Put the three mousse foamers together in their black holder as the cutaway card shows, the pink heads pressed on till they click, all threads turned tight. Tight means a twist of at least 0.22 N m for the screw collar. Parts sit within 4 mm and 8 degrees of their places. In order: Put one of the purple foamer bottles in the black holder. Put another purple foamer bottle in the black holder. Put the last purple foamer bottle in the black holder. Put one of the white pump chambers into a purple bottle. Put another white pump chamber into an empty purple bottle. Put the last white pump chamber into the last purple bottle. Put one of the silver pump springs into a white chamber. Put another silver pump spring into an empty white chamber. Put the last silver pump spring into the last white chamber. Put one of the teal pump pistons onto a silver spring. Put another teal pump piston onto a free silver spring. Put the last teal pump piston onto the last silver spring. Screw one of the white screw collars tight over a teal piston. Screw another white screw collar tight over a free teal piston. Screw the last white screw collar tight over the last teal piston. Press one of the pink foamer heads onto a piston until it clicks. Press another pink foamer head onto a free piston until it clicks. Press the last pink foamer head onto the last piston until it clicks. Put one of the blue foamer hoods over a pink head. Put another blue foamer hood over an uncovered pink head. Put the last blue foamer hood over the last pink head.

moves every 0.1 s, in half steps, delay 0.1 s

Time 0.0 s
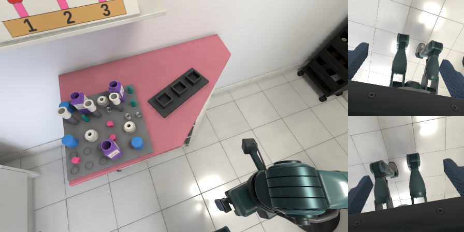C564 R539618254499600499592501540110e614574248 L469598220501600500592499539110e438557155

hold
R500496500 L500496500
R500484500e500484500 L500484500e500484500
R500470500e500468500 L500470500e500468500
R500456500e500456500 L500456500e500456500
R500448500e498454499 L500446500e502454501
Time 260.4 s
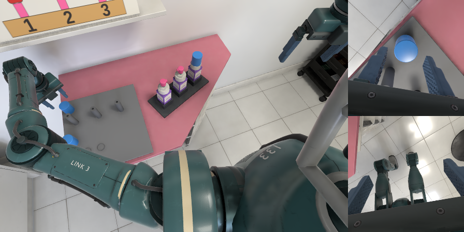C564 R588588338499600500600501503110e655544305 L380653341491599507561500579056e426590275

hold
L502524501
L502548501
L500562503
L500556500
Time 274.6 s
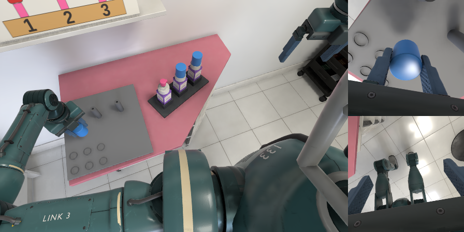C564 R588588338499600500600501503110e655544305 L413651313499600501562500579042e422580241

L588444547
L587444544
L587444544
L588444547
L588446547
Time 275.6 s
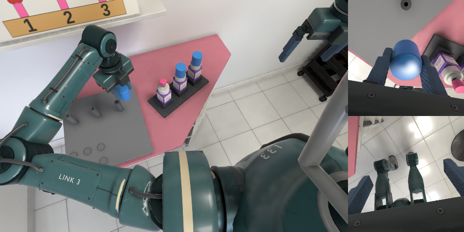C564 R588588338499600500600501503110e655543306 L456625336499600501561500579042e423584268

L597478552e538496594
L600488551
L597500549500500500500
L583512543
L563520533
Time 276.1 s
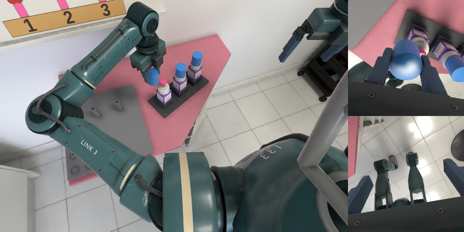C564 R588588338499600500600501503110e655544305 L481621349500600500561500579042e434584292

L535520520
L512514507
hold
L498502499
hold
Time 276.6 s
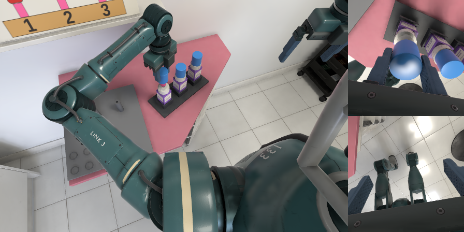C564 R588588338499600500600501503110e655544305 L487625353500600501561499579042e439585299

hold
L503506500
L506512499
L504518498
L500520500
L498524499
L498526499
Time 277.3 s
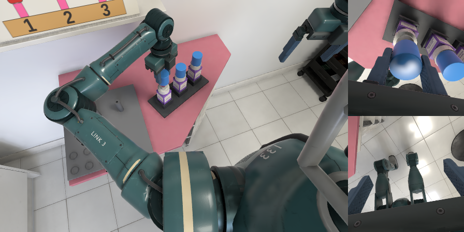C564 R588588338499600500600501503110e655544305 L488628353500600501561499579042e439587299

L498522499
L498516499
hold
hold
hold
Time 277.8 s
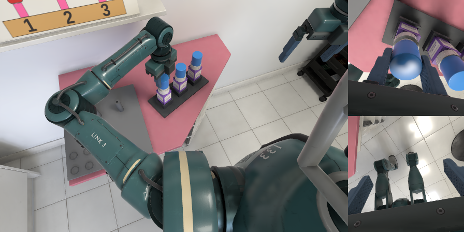C564 R588588338499600500600501503110e655544305 L488633352500600501561499579042e438588298

hold
L499500502
L499502502
L499506502
L500508500
L500508500
L500510500
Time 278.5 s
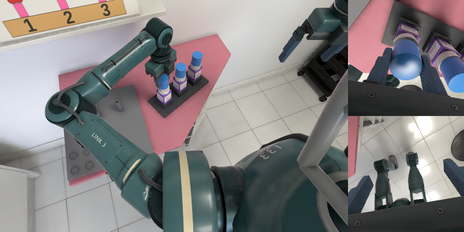C564 R588588338499600500600501503110e655544305 L487634353500600501561499579042e438589298

L500510500
L500510500
L500510500
hold
hold
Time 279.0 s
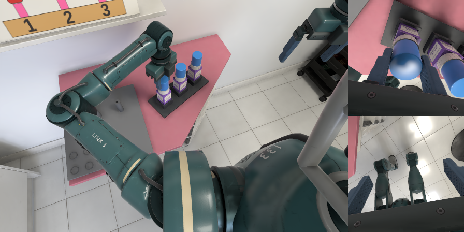C564 R588588338499600500600501503110e655544305 L488636353500600501561499579042e438590298

L500504500500500500511
hold
L500502500
hold
L500494500
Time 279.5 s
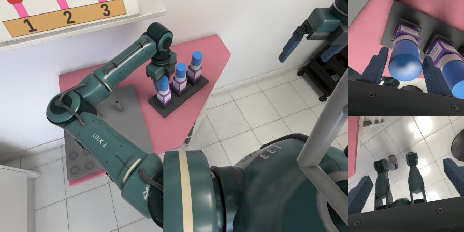C564 R588588338499600500600501503110e655544305 L488637353500600501561499579053e438590298

L500472500e500480503
L497446498e499472502
L490428487
L478428473
L461450453
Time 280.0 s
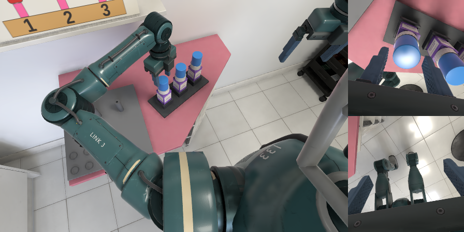C564 R588588338499600500600501503110e655544305 L486626351500600501561499579053e437584296

L447476438
L442494431
L440500431
L449506442
L459510452
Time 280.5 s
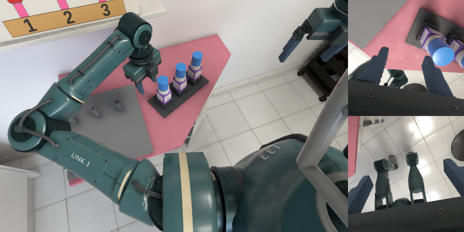C564 R588588338499600500600501503110e655544305 L474621336500600501561499579053e428584281

L477514471
L490510487
L497506498
hold
hold
